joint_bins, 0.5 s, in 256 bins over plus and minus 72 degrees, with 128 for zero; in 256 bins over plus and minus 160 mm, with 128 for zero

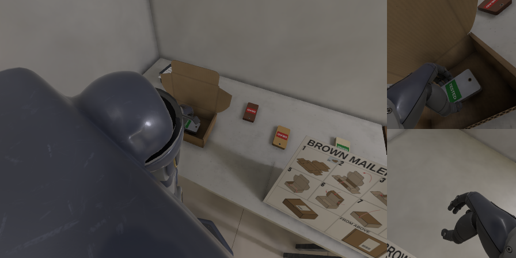R joints 4 10 2 117 80 -49 -56, 498 -62 391, 67 66 -34, 24 24 94, 47, tips 15 16 125, 24 77 125, 6 77 125, -10 40 66, -22 39 60. L joints 53 -1 6 103 17 -69 -29, 322 482 33, 0 0 -100, -86 -52 0, 52, tips 15 -12 124, 21 -80 125, 4 -80 125, -13 -80 122, -27 -75 109. Torso joints 618. Base. Head 56 55. Camera 73 60 688, 32 47 -82, 82 -57 0

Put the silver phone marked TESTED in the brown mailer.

128 128 128 128 128 128 128 124 128 128 128 128 128 128 128 128 128 128 128 128 128 128 128 128 128 128 128 128 128 128 179 128 149 130 128 113 129 128 117 129 128 119 128 128 118 128 128 128 128 128 128 128
